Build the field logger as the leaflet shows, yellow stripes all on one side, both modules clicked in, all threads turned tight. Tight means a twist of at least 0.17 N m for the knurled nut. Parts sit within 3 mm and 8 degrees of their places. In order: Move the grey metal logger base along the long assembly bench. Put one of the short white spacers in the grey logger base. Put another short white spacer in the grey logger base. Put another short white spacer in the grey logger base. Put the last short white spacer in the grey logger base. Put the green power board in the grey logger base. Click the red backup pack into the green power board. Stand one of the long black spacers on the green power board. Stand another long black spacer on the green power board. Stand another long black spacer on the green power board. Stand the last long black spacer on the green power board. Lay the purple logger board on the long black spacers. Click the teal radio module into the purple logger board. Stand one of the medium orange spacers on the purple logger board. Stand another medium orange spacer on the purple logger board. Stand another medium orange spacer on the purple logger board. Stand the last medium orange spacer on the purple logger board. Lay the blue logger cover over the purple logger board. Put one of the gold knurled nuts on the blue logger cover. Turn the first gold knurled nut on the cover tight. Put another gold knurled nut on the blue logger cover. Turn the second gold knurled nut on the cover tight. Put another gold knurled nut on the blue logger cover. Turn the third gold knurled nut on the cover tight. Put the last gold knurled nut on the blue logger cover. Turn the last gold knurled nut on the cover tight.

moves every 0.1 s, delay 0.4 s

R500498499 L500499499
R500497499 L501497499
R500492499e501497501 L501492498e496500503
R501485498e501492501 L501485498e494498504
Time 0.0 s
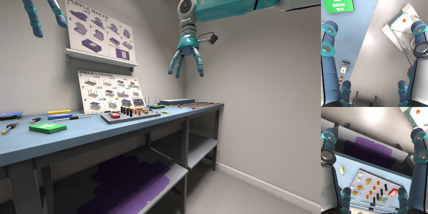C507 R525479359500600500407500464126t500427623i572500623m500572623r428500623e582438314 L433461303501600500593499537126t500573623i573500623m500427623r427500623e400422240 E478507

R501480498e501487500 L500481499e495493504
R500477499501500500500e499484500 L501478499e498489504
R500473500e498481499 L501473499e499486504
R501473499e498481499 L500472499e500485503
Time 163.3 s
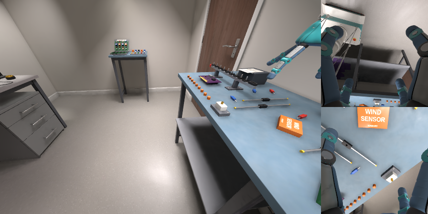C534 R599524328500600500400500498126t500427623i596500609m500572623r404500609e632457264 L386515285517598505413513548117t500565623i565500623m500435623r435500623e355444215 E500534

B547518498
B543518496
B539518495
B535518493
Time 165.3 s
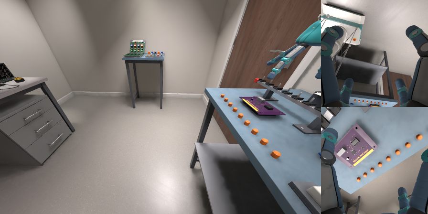C534 R599524328500600500400500498126t500427623i596500609m500572623r404500609e632457264 L386515285518598505413513548117t500565623i565500623m500435623r435500623e356444215 E500534

R510501529500502500500t500517504i498500501m500475505r502500501
R513505533500503500500t500503499i500500499m500497499r500500499
R510515528500503500500i501500499r499500499
R507524519m500506496
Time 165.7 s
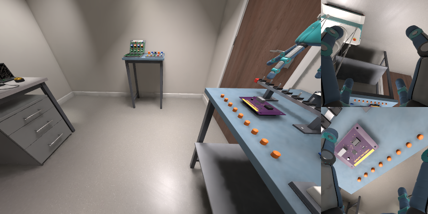C534 R599524330500600500400500499126t500429623i596500609m500571623r404500609e632457265 L386515285518598505413513548117t500565623i565500623m500435623r435500623e356444215 E500534

R504524510t500500499m500502499
R501518503501500500500t500516502i497500503m500475501r503500503
R500509500t500502500i499500501m500499500r501500501
hold
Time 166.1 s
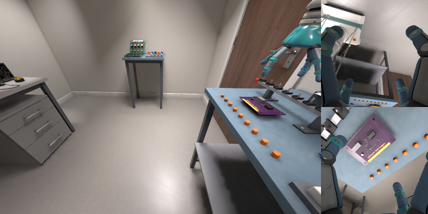C534 R604528342500600499400500503108t500438624i595500609m500560625r405500609e625462273 L386515285517598505413513548117t500565623i565500623m500435623r435500623e356444215 E500534

hold
Ri501500499r499500499
R500500499m500503499
R500512499t500499500i502500498
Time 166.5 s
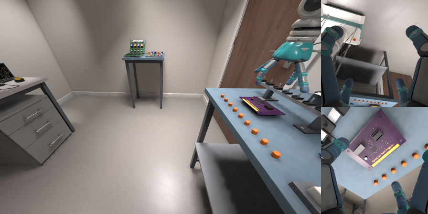C534 R605536345500600500400500503091t500446624i596500609m500550625r404500609e623467276 L386515285517598505413513548117t500565623i565500623m500435623r435500623e355444215 E500534

R500525499r498500498
R500534499
R500539499
R500535499
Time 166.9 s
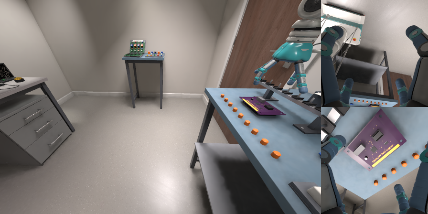C534 R605537345500600500400500503108t500439623i595500610m500561623r405500610e623467276 L386515285518598505413513548117t500565623i565500623m500435623r435500623e356444215 E500534

R500528500
R500520500
R500514499
R500507499
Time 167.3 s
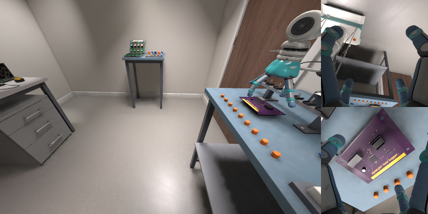C534 R605551345500600500400500503110t500438623i595500610m500562623r405500610e621474277 L386515285518598505413513548117t500565623i565500623m500435623r435500623e356444215 E500534

hold
hold
R500498500t500505500m500495500
Rt500513500m500488500
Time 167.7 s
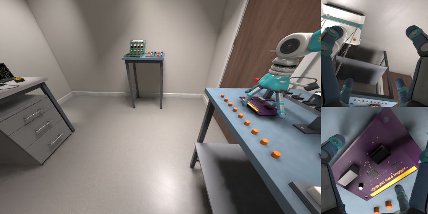C534 R605562345500600500400500503110t500438623i595500610m500562623r405500610e619480279 L386515285517598505413513548117t500565623i565500623m500435623r435500623e355444215 E500534

Rm500488500
Rm500488500
Rt500504500m500499500
Rt500497501i501500499m500493501r499500499
Rt500503501i499500501m500485500r501500501
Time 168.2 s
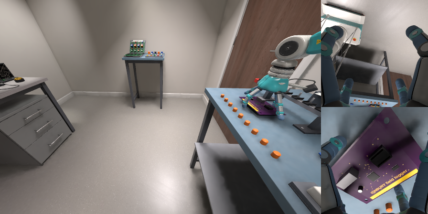C534 R605562345500600500400500503102t500443623i595500610m500558623r405500610e619480279 L386515285517598505413513548117t500565623i565500623m500435623r435500623e356444215 E500534

Rt500509501i496500504m500476498r504500504
Rt500513500i494500505m500481498r506500505
Rt500520497i493500505m500481496r507500505
Rt500521496
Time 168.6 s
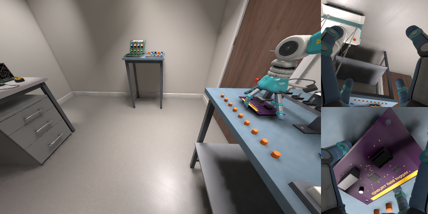C534 R605562345500600500400500503090t500448623i595500610m500552623r405500610e619480279 L386515285517598505413513548117t500565623i565500623m500435623r435500623e356444215 E500534

Rt500520497i496500503r504500503
Rt500516498i495500503m500482497r505500503
R500497499t500513498i495500503m500483498r505500503
R500489499t500512499i497500502m500485499r503500502
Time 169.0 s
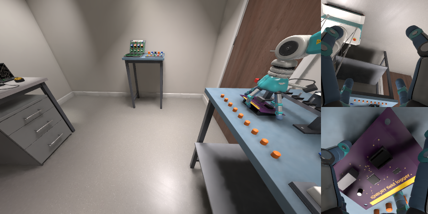C534 R605562345500600500400500503078t500449624i589500614m500541622r410500614e619480279 L386515285517598505413513548117t500565623i565500623m500435623r435500623e355444215 E500534

R500479499i497500502m500486499r503500502
R500467499i497500501r503500501
R499456499t500513499i499500501m500485499r501500501
R500449499t500515499m500483498r501500500
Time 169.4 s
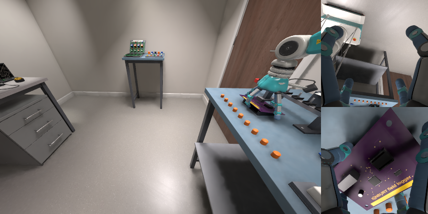C534 R605562345500600500400500503077t500451623i583500618m500542622r417500618e619480279 L386515285517598505413513548117t500565623i565500623m500435623r435500623e355444215 E500534

R498446498i498500501r502500501
R491448496500499500500i501500499r500500499
R481452494500497500500i502500498r501500500
R467464490500489500500t500514499i500500499r502500501e497479501
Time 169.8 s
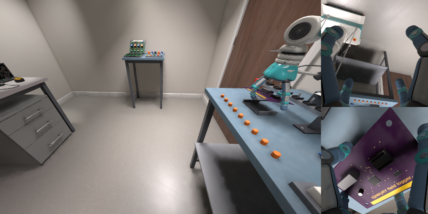C534 R605549345500600500400500503078t500451623i580500620m500542622r420500620e622473277 L386515285517598505413513548117t500565623i565500623m500435623r435500623e355444215 E500534

R456477486500481500500i498500501r504500502
R451489485500480500500i495500502
R449496485499481500500i495500503
R449499485499481500500
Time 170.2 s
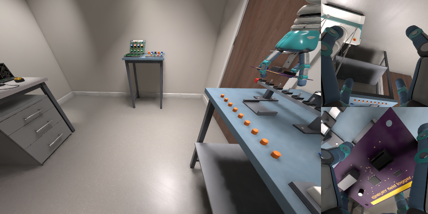C534 R600527344500600500400500501077t500451623i581500619m500542622r420500620e624462275 L386515285517598505413513548117t500565623i565500623m500435623r435500623e355444215 E500534

R448499485500481500500
R448498485500482500500
R448498485500482500500
R448499485500481501500t500517498i499500500m500482498
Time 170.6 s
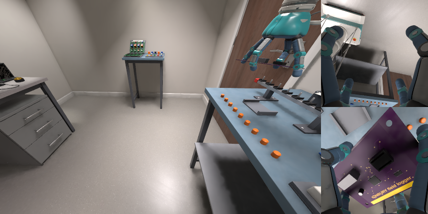C534 R579521338500600500404500472078t500451623i578500621m500542622r423500621e620458278 L386515285517598505413513548117t500565623i565500623m500435623r435500623e355444215 E500534

R449499485500481501500
R449499485500482500500
R449499485500482500500t500516498i497500501
R448498485500482500500
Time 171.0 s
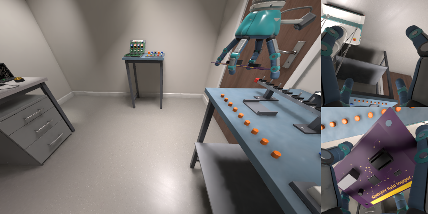C534 R556521331500600500416500446077t500451623i578500621m500542622r423500621e612458285 L386515285517598505413513548117t500565623i565500623m500435623r435500623e355444215 E500534

R448498485500482500500
R448498485500482500500
R448499485500482501500
R450499485501482501500
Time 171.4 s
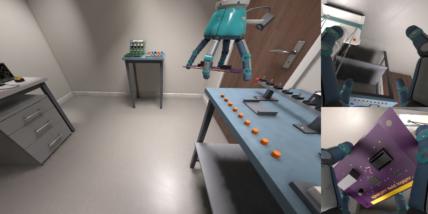C534 R533521325500600500434500425077t500451623i578500621m500542622r423500621e598459292 L386515285517598505413513548117t500565623i565500623m500435623r435500623e356444215 E500534

R452498486501483500500
R461498489500486500500
R472499491500490501500
R486499495500495501500
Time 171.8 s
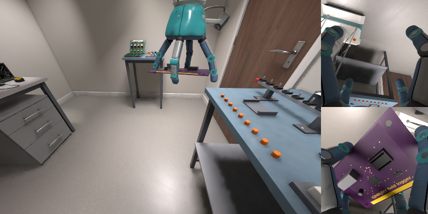C534 R510521319500600500458500409077t500452623i577500621m500542622r423500621e579460297 L386515285517598505413513548117t500565623i565500623m500435623r435500623e356444215 E500534

hold
hold
hold
hold
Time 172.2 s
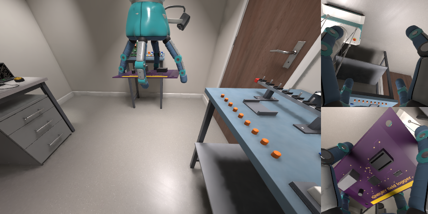C534 R492521314500600500478500402076t500452623i577500621m500542622r423500621e564461298 L386515285518598505413513548117t500565623i565500623m500435623r435500623e356444215 E500534

hold
R501499500
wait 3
B499500500
B495500499
R500498499 B489500498
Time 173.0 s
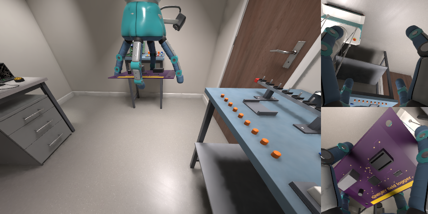C534 R491521314499600500479500402076t500452623i577500621m500542622r423500621e563461298 L386515285518598505413513548117t500565623i565500623m500435623r435500623e356444215 E500534

B482500496
B476500494
B471500493
B466500492
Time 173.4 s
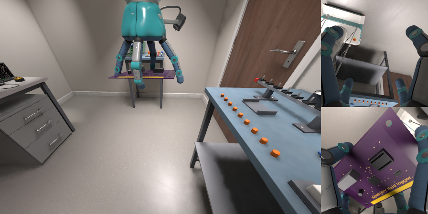C534 R492521314499600500479500402076t500452623i577500621m500542622r423500621e563461298 L386515285518598505413513548117t500565623i565500623m500435623r435500623e356444215 E500534

B460500491
B455499490
B451499488
B446499485
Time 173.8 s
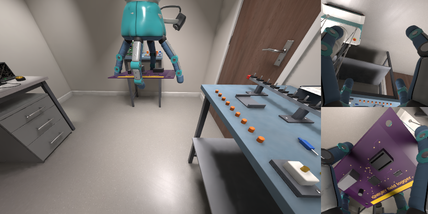C534 R491521313499600500479500402076t500452623i577500621m500542622r423500621e563461299 L386515285517598505413513548117t500565623i565500623m500435623r435500623e356444216 E500534

R500499500500500499500 B442499484
B439499482
B436500480
B434500478
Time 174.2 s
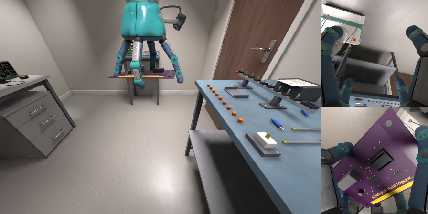C534 R491521313499600500479500402076t500452623i577500621m500542622r423500621e563461301 L386515285518598505413513548117t500565623i565500623m500435623r435500623e356444217 E500534

R501498499 B431500477
B430500476
L500499499 B429500474
B428501473
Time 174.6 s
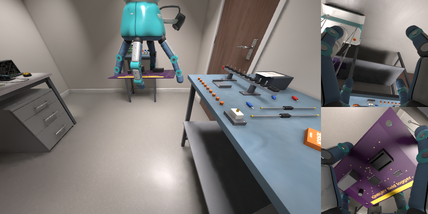C534 R491521314500600500479500402076t500452623i577500621m500542622r423500621e562461301 L386515285518598505413513548117t500565623i565500623m500435623r435500623e356444217 E500534

B427501472
B428501473
B430501472
B431502472
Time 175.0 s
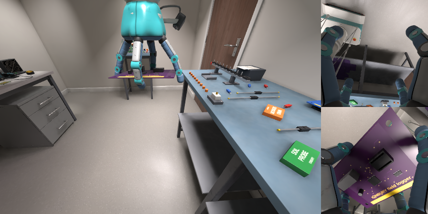C534 R492521314500600500479500402076t500452623i577500621m500542622r423500621e562461302 L386515285518598505413513548117t500565623i565500623m500435623r435500623e356444218 E500534

B433502472
B435502473
B438502474
B442502475
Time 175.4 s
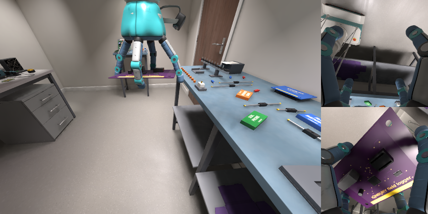C534 R492521314500600500479500402076t500452623i577500621m500542622r423500621e562461302 L386515285517598505413513548117t500565623i565500623m500435623r435500623e356444218 E500534

B445502476
B449502477
B455501479
B459501481
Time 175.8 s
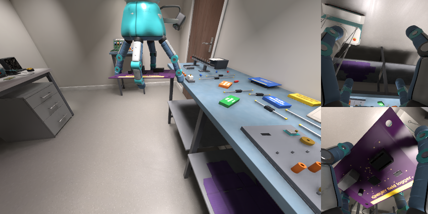C534 R492521314500600500479500402076t500452623i577500621m500542622r423500621e562461301 L386515285517598505413513548117t500565623i565500623m500435623r435500623e356444218 E500534

B464501481
R500499499 B469501482
L500498499 B475501483
B481501485
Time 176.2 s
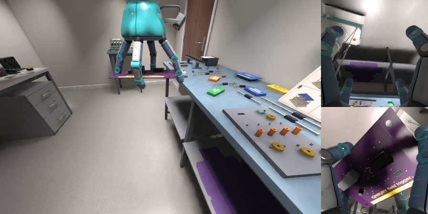C534 R492521314500600500479500402076t500452623i577500621m500542622r423500621e563461300 L386515285517598505413513548117t500565623i565500623m500435623r435500623e356444217 E500534

L500499500 B487500488
B493500491
B498500492
B500499490
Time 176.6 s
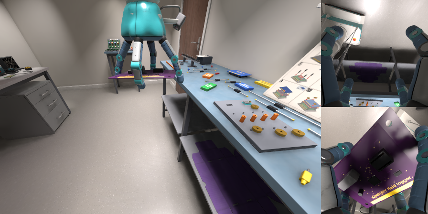C534 R492521314500600500479500402076t500452623i577500621m500542622r423500621e562461299 L386515285517598505413513548117t500565623i565500623m500435623r435500623e356444216 E500534

B501499485
B501498478
B500498471
B500497464
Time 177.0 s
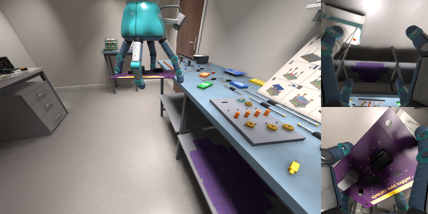C534 R492521314500600500479500402076t500452623i577500621m500542622r423500621e562461298 L386515285518598505413513548117t500565623i565500623m500435623r435500623e356444214 E500534

L501499500 B500496456
B500495450
R501499500 L500499501 B500494443
B501492438
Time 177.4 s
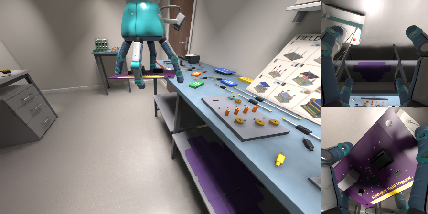C534 R492521314500600500479500402076t500452623i577500621m500542622r423500621e562461299 L386515285518598505413513548117t500565623i565500623m500435623r435500623e356444213 E500534

B501490433
L501499501 B501489429
B502487424
B503485422
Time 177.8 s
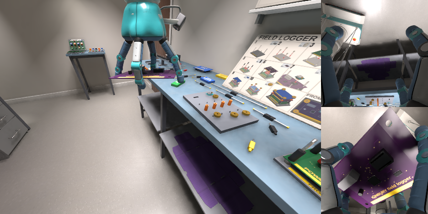C534 R492521314500600500479500402076t500452623i577500621m500542622r423500621e561461299 L386515285518598505413513548117t500565623i565500623m500435623r435500623e356444212 E500534

R501499501 L501499501 B503483422
B502482423
B502479425
B502476425
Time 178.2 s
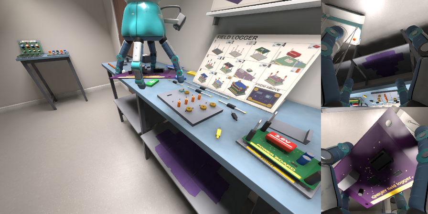C534 R492521314500600500479500402076t500452623i577500621m500542622r423500621e560461300 L386515285518598505413513548117t500565623i565500623m500435623r435500623e356444211 E500534

B501474426
B500472428
B501470428
R501499500 B501467432
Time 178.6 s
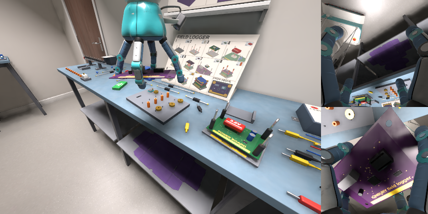C534 R492521314500600500479500402076t500452623i577500621m500542622r423500621e561461300 L386515285518598505413513548117t500565623i565500623m500435623r435500623e356445211 E500534

B500465439
L500499499 B499464444
R498498498 B499461450
B499458457
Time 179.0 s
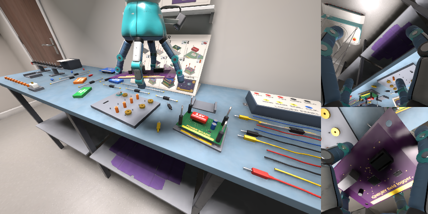C534 R492521314500600500479500402076t500452623i577500621m500542622r423500621e561461299 L386515285518598505413513548117t500565623i565500623m500435623r435500623e356445211 E500534

B498457461
B498455469
L499499497 B497454473
B497452483
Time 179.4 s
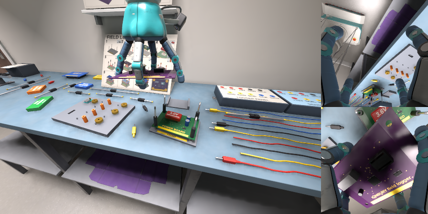C534 R492521314500600500479500402076t500452623i577500621m500542622r423500621e562461299 L386515285518598505413513548117t500565623i565500623m500435623r435500623e356444212 E500534

B496451485
L500498498 B496450489
R499498498 B495449493
hold
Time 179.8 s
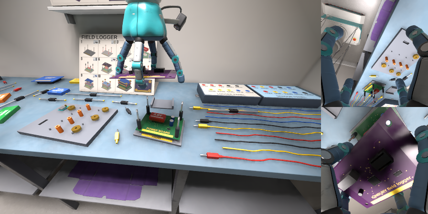C534 R492521314500600500479500402076t500452623i577500621m500542622r423500621e563461297 L386515285517598505413513548117t500565623i565500623m500435623r435500623e355444215 E500534

hold
hold
hold
hold
